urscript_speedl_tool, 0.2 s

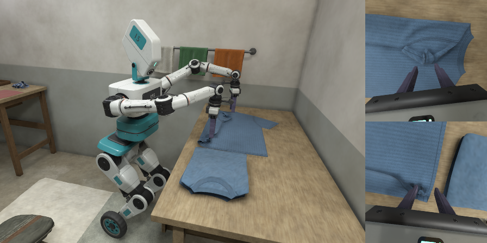R 185 552 1180, -1 100 0, -23 0 -97, 56. L 387 551 1612, 1 100 0, 3 0 100, 56. Base. Camera 1432, 1 38 93, 100 -3 0

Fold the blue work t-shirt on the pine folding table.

speedl(in_tool([0.044, -0.001, -0.094, 0.03, 0.36, 0.00]), a=5) # right
rq_move(144) # right
speedl(in_tool([-0.026, -0.006, -0.091, 0.01, -0.30, 0.00]), a=5) # left
rq_move(143) # left
set_base([0.000, 0.000, 0.00])
